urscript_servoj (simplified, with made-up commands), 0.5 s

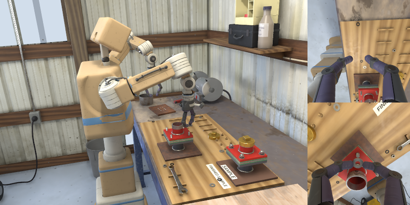R joints 111 6 -112 90 -70 20 -51, 397 -106 170, -1 0 -100, -71 -70 1, 18, tips 0 -19 131, 0 15 131. L joints 136 46 -120 132 -73 25 -8, 300 296 242, 0 0 -100, 100 0 0, 27, tips 0 22 146, 0 -21 147. Torso joints 583. Base. Camera -5 -1338 740, 17 93 -32, 98 -20 -7
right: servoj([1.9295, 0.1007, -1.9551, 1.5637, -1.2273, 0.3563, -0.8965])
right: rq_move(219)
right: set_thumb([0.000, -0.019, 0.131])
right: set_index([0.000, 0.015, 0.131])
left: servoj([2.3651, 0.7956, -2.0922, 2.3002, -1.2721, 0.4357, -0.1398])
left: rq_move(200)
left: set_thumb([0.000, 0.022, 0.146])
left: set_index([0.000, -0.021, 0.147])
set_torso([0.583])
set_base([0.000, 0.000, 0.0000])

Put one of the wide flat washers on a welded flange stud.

right: servoj([1.9087, 0.0971, -1.9656, 1.5553, -1.2159, 0.3388, -0.8999])
right: rq_move(248)
right: set_thumb([0.000, -0.013, 0.128])
right: set_index([0.000, 0.006, 0.126])
left: rq_move(201)
left: set_index([0.000, -0.022, 0.146])
set_base([0.000, 0.000, -0.0004])
